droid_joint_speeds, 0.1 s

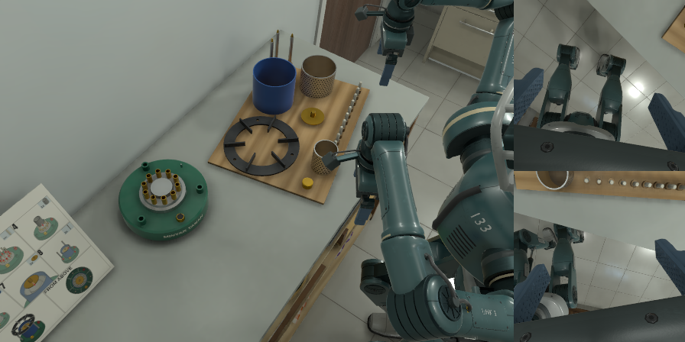R joints 18 131 5 110 136 -98 18, 290 -383 355, 0 0 -100, 0 -100 0, 110. L joints 125 17 -88 96 -55 98 -98, 352 8 327, 0 0 -100, 0 -100 0, 110. Torso joints 373. Base. Camera 523 550 1127, 5 -58 -81, -99 -11 2

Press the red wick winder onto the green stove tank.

[0.00, 0.02, 0.02, 0.01, 0.02, 0.00, 0.02, 0.00, 0.00, 0.03, 0.00, 0.03, 0.00, 0.00, 0.00, 0.00, 0.000, 0.007, -0.019, 0.02]
